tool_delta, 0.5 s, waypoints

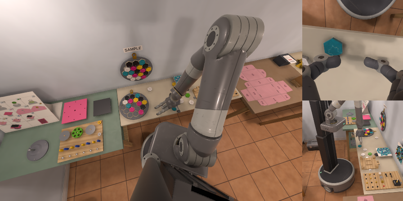R 166 838 335, -3 100 1, -95 -3 -30, 47, tips 0 -36 158, 30 125 157, 0 34 161, -30 120 161. Base. Head 19 64. Camera 877, 0 90 43, 100 0 0

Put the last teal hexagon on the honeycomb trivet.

R512452516501501500501t500500500i500500500m500500500r500504496 B500500500 E500500
